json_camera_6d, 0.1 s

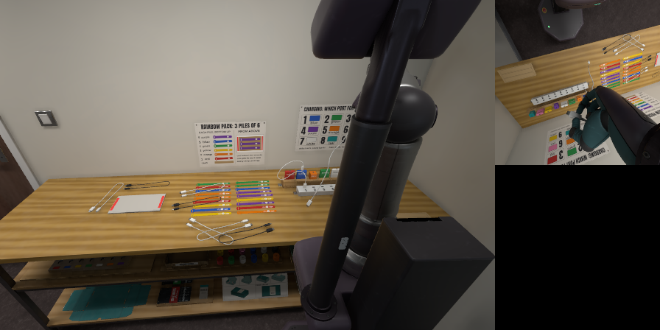R 465 -188 850, 56 12 82, -52 82 24, 2, tips 19 35 107, 18 58 108, 7 45 62, -10 43 56, -22 42 51. Base. Camera 823, 0 -85 -52
{"arm": {"position": [0.465, -0.188, 0.850], "rotation": [0.640, 0.567, -0.518, -0.525, 0.816, 0.243], "gripper": 0.002, "thumb": [0.019, 0.035, 0.107], "index": [0.018, 0.058, 0.108], "middle": [0.007, 0.045, 0.062], "ring": [-0.010, 0.043, 0.056], "little": [-0.022, 0.042, 0.051]}, "base": [0.000, 0.000, 0.000]}

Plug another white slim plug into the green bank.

{"arm": {"position": [0.466, -0.188, 0.851], "rotation": [0.641, 0.566, -0.519, -0.524, 0.816, 0.243], "gripper": 0.000, "thumb": [0.021, 0.053, 0.096], "index": [0.023, 0.039, 0.094], "middle": [0.007, 0.045, 0.062], "ring": [-0.010, 0.043, 0.056], "little": [-0.021, 0.041, 0.052]}, "base": [0.001, -0.006, 0.000]}
